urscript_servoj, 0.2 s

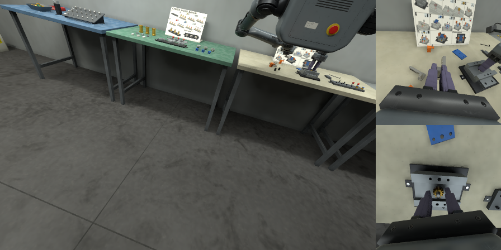R joints 100 43 -123 76 -66 13 -69, 560 -374 916, 0 -1 -100, 23 -97 1, 34. L joints 61 17 -92 103 7 -62 -107, 550 -121 994, 82 -39 -42, -43 -90 0, 12. Torso joints 438. Base. Camera -1075 378 1232, 77 11 -63, 26 -95 16
servoj([1.7379, 0.7436, -2.1498, 1.3283, -1.1518, 0.2241, -1.2031]) # right
rq_move(163) # right
servoj([1.0611, 0.3009, -1.6132, 1.7915, 0.1243, -1.0893, -1.8594]) # left
rq_move(223) # left
set_torso([0.438])
set_base([0.000, 0.000, 0.0000])

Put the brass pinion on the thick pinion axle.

servoj([1.7381, 0.7435, -2.1505, 1.3271, -1.1522, 0.2244, -1.2042]) # right
servoj([1.0659, 0.2782, -1.6462, 1.7555, 0.1582, -1.0748, -1.8595]) # left
rq_move(255) # left
